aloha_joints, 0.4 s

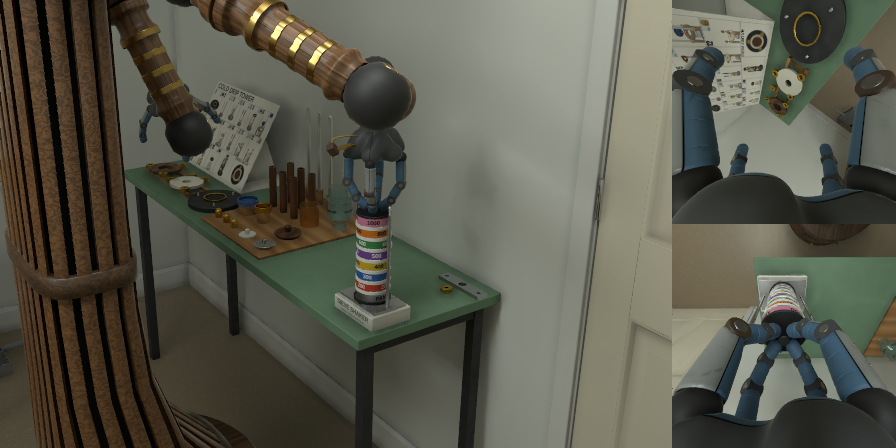R joints 74 70 -114 128 59 -83 14, 477 -289 274, 3 2 -100, 70 72 3, 18, tips 0 -20 178, 19 0 179, 0 18 179, -18 0 178. L joints -64 31 132 132 -5 -78 -10, 395 581 246, 39 42 -82, -23 -82 -53, 195, tips 0 110 179, 110 0 179, 0 -110 179, -110 0 179. Torso joints 535. Base. Camera -574 -1757 951, 50 78 -37, 84 -54 0
[-1.109, 0.548, 2.303, 2.298, -0.089, -1.367, -0.168, 1.00, 0.000, 0.110, 0.179, 0.110, 0.000, 0.179, 0.000, -0.110, 0.179, -0.110, 0.000, 0.179, 1.293, 1.221, -1.988, 2.240, 1.024, -1.455, 0.247, 0.09, 0.000, -0.020, 0.178, 0.019, 0.000, 0.179, 0.000, 0.018, 0.179, -0.018, 0.000, 0.178, 0.535, 0.000, 0.000, 0.000]

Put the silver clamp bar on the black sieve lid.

[-1.109, 0.548, 2.303, 2.298, -0.089, -1.367, -0.168, 1.00, 0.000, 0.110, 0.179, 0.110, 0.000, 0.179, 0.000, -0.110, 0.179, -0.110, 0.000, 0.179, 1.294, 1.237, -1.957, 2.264, 1.054, -1.477, 0.256, 0.16, 0.000, -0.025, 0.179, 0.026, 0.000, 0.179, 0.000, 0.025, 0.179, -0.025, 0.000, 0.179, 0.536, 0.000, 0.000, 0.000]
